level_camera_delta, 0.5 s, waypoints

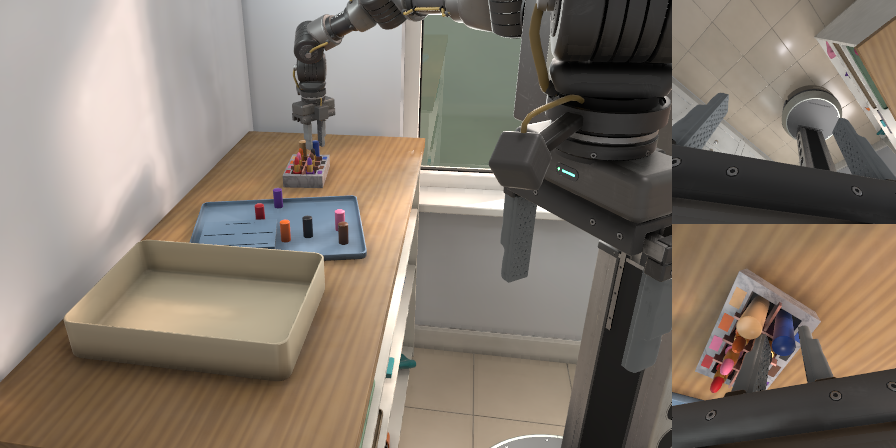R -74 582 1612, 0 100 0, 78 0 62, 31. L 162 259 370, 0 100 0, -43 0 90, 110. Base. Camera 1519, -1 46 89, 100 3 0

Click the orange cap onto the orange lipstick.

R500484500500500500499 L500500501 B500500500
